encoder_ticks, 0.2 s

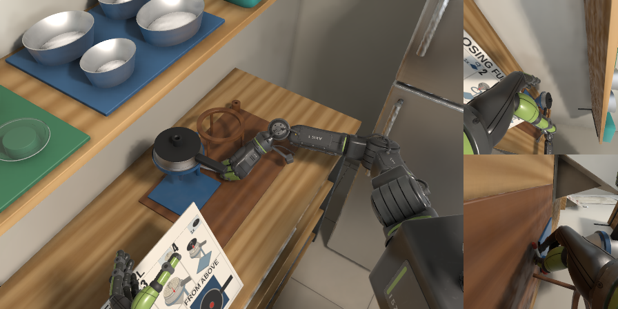R joints 141 128 -136 89 -69 51 55, 360 -594 24, 66 -34 -67, 46 89 1, 0, tips 15 36 124, 16 55 125, 6 44 67, -9 41 60, -21 40 54. L joints 69 6 -38 73 -89 55 -100, 561 -138 384, -35 -93 11, -83 36 44, 96, tips 15 12 123, 21 -106 124, 4 -106 125, -13 -107 122, -28 -104 102. Torso joints 422. Base. Camera 482 218 1060, -11 -65 -76, -99 14 3
3658,3505,498,3056,1260,2634,2672,0,15,36,124,16,55,125,6,44,67,-9,41,60,-21,40,54,2831,2121,1610,2878,1030,2677,914,96,15,12,123,21,-106,124,4,-106,125,-13,-107,122,-28,-104,102,422,0,0,2048

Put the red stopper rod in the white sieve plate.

3627,3536,533,3088,1255,2651,2667,0,16,40,122,16,52,124,6,44,67,-10,41,60,-21,40,54,2829,2122,1610,2879,1030,2676,912,96,15,12,123,21,-106,124,4,-106,125,-13,-107,122,-28,-104,102,424,0,0,2048
